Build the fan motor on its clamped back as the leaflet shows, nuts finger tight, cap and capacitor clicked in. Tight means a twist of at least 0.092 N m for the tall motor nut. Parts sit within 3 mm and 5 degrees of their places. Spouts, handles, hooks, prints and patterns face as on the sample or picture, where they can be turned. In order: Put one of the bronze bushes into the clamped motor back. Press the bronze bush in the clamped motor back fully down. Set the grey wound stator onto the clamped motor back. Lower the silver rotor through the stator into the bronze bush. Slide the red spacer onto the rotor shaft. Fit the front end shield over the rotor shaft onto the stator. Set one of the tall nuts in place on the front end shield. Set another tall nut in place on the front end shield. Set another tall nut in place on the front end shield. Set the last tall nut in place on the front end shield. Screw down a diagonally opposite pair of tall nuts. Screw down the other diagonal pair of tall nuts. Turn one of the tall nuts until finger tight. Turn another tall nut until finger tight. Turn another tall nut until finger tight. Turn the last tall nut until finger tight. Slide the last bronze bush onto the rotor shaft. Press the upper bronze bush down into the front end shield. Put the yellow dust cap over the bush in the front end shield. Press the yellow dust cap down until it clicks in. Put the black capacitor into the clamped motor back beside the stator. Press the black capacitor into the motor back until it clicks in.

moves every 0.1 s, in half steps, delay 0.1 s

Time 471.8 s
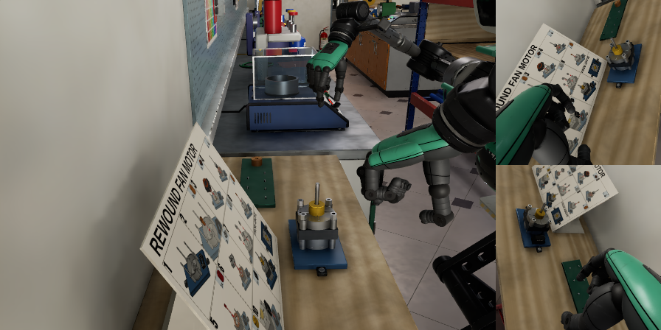C522 R550565511501600500428501430032t515514624i515579625m507543574r490540566l479539560e630553567 L547567369499600501569501428031t515485608i516421609m506457574r490460566l479461559e627554310

hold
hold
hold
hold
hold
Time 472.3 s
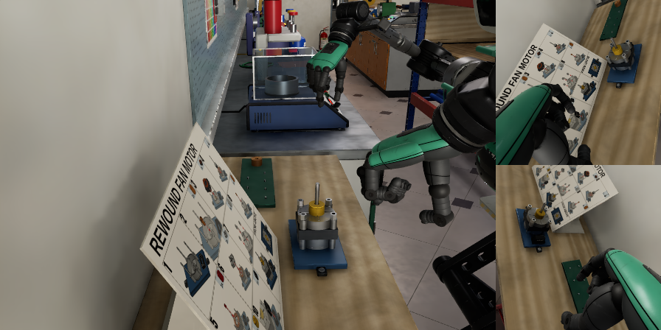C522 R550565511501600500428501430032t515514624i515579625m507543574r490540566l479539560e630553567 L547567369499600501569501428031t515485608i516421609m506457574r490460566l479461559e627554310

done
